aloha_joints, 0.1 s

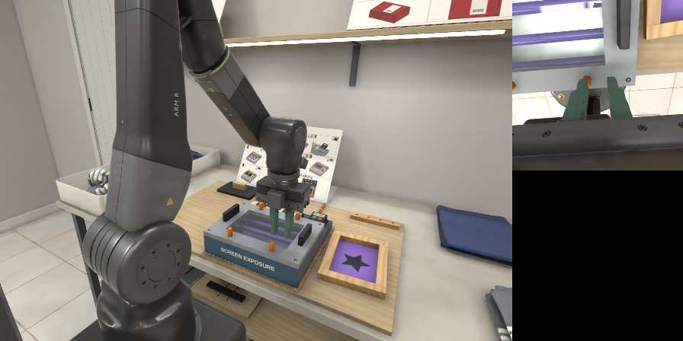R joints 9 18 118 0 44 -9, 349 -109 937, 0 0 -100, 0 -100 0, 23. Torso joints 449. Base. Camera -158 -326 1286, 82 46 -34, 49 -87 0
[0.149, 0.319, 2.051, 0.004, 0.773, -0.150, 0.21, 0.449, 0.000, 0.000, 0.000]

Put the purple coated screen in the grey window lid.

[0.250, 0.382, 1.948, 0.003, 0.811, -0.260, 0.25, 0.449, 0.000, 0.000, 0.000]
